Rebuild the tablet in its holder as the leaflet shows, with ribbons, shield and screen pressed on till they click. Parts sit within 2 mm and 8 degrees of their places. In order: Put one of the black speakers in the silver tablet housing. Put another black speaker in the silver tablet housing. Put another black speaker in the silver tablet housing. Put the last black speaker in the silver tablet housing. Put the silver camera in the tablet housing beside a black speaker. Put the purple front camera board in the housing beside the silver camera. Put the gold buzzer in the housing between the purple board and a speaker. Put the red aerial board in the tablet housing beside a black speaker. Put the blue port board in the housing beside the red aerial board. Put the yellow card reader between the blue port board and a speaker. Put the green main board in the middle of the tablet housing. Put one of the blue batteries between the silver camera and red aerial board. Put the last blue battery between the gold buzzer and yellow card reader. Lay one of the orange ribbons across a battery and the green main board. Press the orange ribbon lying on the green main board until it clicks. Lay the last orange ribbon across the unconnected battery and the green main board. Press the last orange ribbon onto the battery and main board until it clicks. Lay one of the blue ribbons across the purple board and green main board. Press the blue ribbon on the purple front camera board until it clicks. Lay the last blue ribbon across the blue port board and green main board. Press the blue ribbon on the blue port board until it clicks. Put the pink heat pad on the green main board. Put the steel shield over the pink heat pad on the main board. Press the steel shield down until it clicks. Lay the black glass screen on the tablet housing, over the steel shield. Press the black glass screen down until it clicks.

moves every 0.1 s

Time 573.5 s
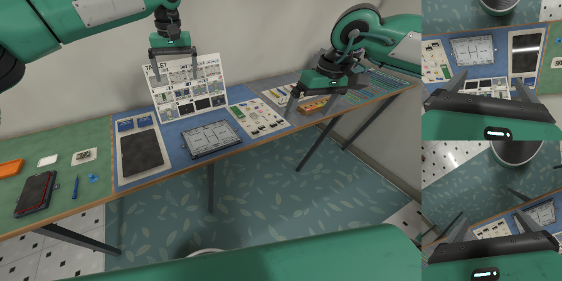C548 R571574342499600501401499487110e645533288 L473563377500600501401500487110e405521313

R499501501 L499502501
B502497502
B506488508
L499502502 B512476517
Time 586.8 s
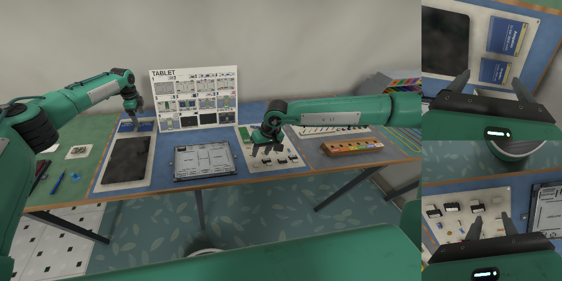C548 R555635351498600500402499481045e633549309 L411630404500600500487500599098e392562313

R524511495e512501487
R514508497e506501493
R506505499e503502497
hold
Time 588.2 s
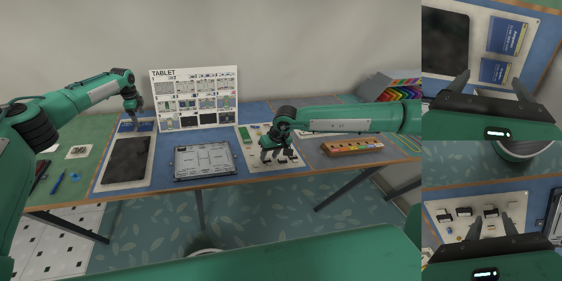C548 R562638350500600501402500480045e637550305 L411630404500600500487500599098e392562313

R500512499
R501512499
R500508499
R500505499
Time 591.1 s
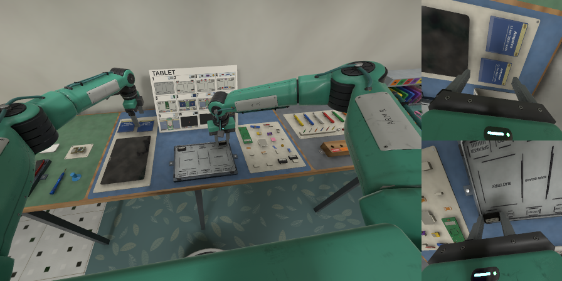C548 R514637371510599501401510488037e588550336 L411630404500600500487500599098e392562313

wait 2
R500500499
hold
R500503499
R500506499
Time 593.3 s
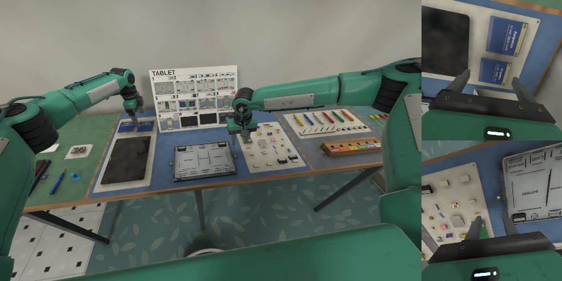C548 R536630364507600502401507490046e609544327 L411630404500600500487500599098e392562313

R548499482499501502500
R548501482499501502500
R548503483500502502500
R547504483500501502500e538503465
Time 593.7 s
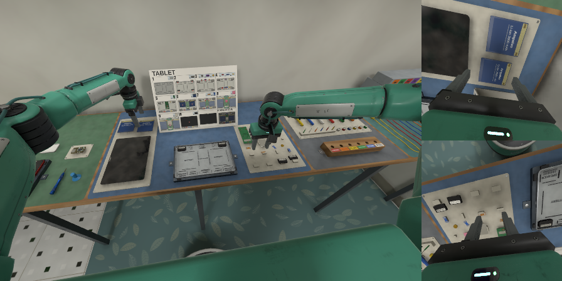C548 R556630357503600501400503492046e628546313 L411630404500600500487500599098e392562313

R547507483500501502500
R545510483500501502500
R540513485499501501500
R532514488499501501500
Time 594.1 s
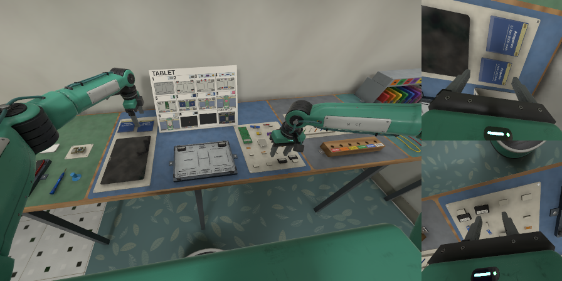C548 R575635350500600501400500493046e643550297 L411630404500600500487500599098e392562313

R521512492
R511510495
R505506497
hold
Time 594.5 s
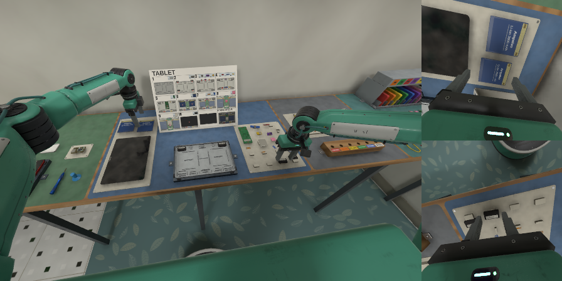C548 R579638348500600500400500493046e646552292 L411630404500600500487500599098e392562313

hold
hold
R499504500501501500500
R499508500
R500508499
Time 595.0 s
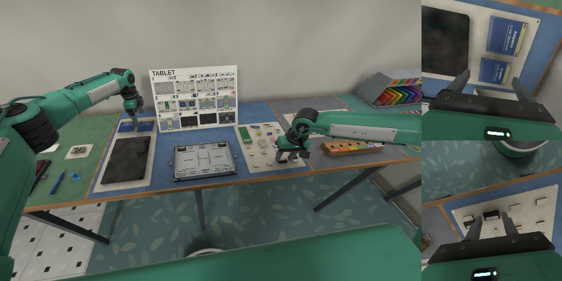C548 R579640349500600501400500494046e646553292 L411630404500600500487500599098e392562313

R500506499
hold
R499502499
hold
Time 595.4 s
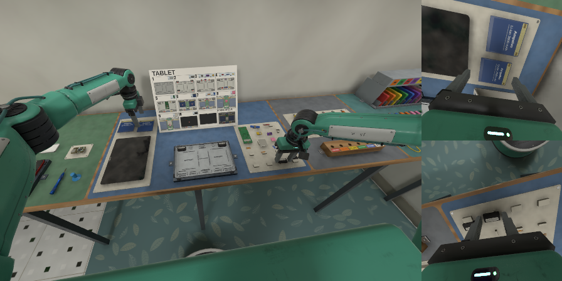C548 R579641349500600501400500494046e646553293 L411630404500600500487500599098e392562313

R500501499500500500489
hold
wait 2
R499499499
R498495499
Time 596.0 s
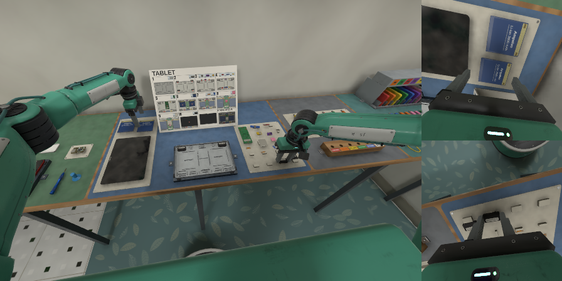C548 R579641348500600501400500494037e646553293 L411630404500600500487500599098e392562313

R496490499500502500500
R487487497500510499500e494492508
R476487495500519499500e490490515
R466489494500529499500e485492522
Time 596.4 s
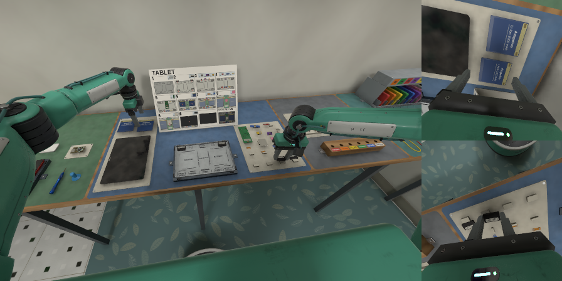C548 R575636348501600501400501504037e644550296 L411629404500600500487500599098e392562313

R460491493499536499500e479494528
R457494492499539499500e473494532
R455494492500540498500e472493532
R454495491499541499500e469494532
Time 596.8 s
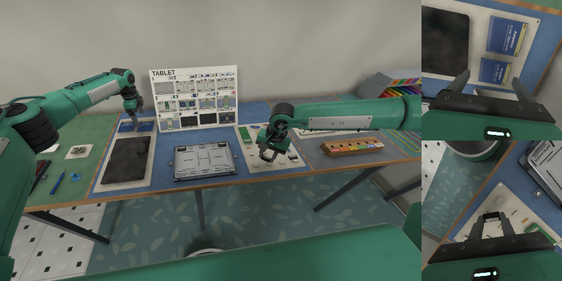C548 R558633345502600499416502554037e634548308 L411630404500600500487500599098e392562313

R454497491499540499500
R454498492499539499500
R453499491499540500500
R452499491499540500500e462498526
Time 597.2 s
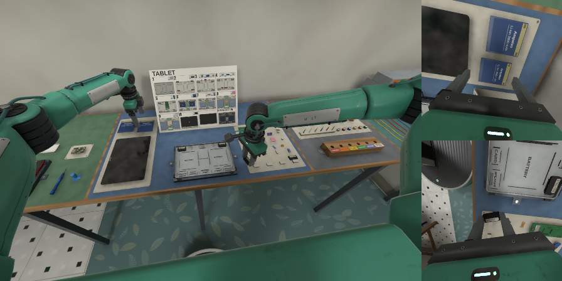C548 R536632342502600496468505595037e619547321 L411630404500600500487500599098e393562313

R452499491499540500500e461497524
R451500492499540500500e461500522
R452501492499540500500e461503520
R451502492499541501500e460504518
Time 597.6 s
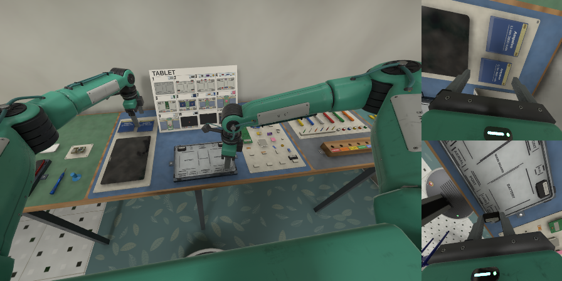C548 R514632338499600493527507596037e602547331 L411630404500600500487500599098e393562313

R452503491500540501500e462502515
R452503491500540501500e461502513
R451503492499540501500e459505512
R452505493499539501500e459504510
